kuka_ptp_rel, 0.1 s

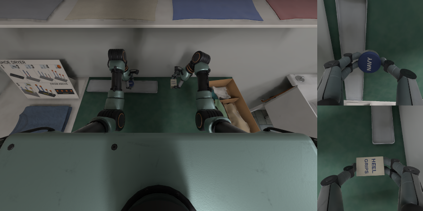R joints 27 -2 78 27 -103 8, 559 -107 166, 0 48 -88, 100 0 0, 54, tips 0 -36 145, 12 36 146, -12 36 146. L joints 27 -5 82 -3 -109 2, 553 198 161, 0 -3 -100, -100 0 0, 42, tips 0 29 145, 12 -29 146, -12 -30 146. Torso joints 860. Base. Head 0 66. Camera 115 1 778, 41 0 -91, 0 -100 0

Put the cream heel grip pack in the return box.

R: PTP_REL {A1 -0.03, A2 0.02, A3 0.05, A4 0.03, A5 -0.02, A6 0.01}
R: GRIP(39.4)
L: PTP_REL {A1 -0.02, A2 -0.03, A3 0.05, A4 -0.03, A5 -0.02, A6 0.00}
L: GRIP(27.0)
SET_base({forward -1.6, left -31.4, turn_left 0.09})
